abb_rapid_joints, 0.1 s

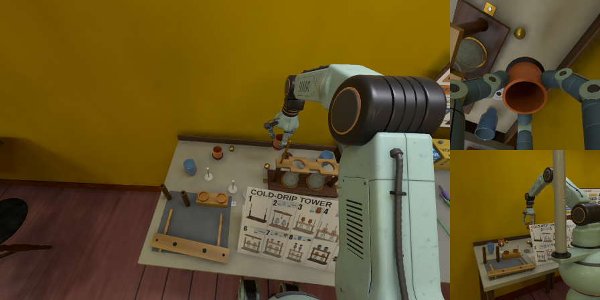R joints -4 41 75 -1 56 3, 589 38 925, 1 0 -100, 100 1 1, 41, tips 0 -28 146, 24 14 146, -25 14 146. Torso joints 273. Base. Head 6 52. Camera 47 218 1516, 61 6 -79, 10 -99 0
MoveAbsJ [-3.6,40.8,74.9,-0.5,56.0,3.3], vmax, fine, tool0;
g_MoveTo 40.8;
Set_thumb [0.0,-27.9,146.0];
Set_index [24.3,14.0,146.0];
Set_middle [-25.5,14.4,145.8];
Set_torso [273.5];
Set_base [0.0,0.0,0.0];
Set_head [6.0,52.1];

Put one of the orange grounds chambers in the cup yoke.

MoveAbsJ [0.2,36.9,77.6,-0.1,57.5,-0.6], vmax, fine, tool0;
g_MoveTo 25.8;
Set_thumb [0.0,-14.3,140.6];
Set_index [5.7,3.1,137.6];
Set_middle [-7.4,4.4,138.4];
